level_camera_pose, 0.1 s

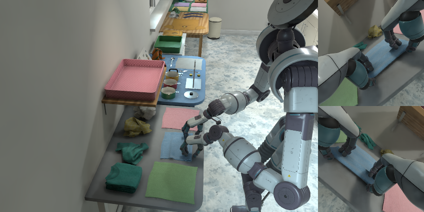R 194 1125 1334, -14 99 3, -99 -14 -3, 26, tips 21 35 153, 30 81 154, 6 82 154. L 175 1126 1176, -14 99 1, 94 14 -31, 26, tips 21 -35 153, 30 -81 154, 5 -82 154. Base. Camera 1892, -1 56 83, 100 1 0
R549781584486599503401486497026t500500500i500500500m500500500 L544781544486599501594514469026t500500500i500500500m500500500 B500500500

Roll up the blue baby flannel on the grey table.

R549782583486599503401486497026 L544782544486599501594514469026
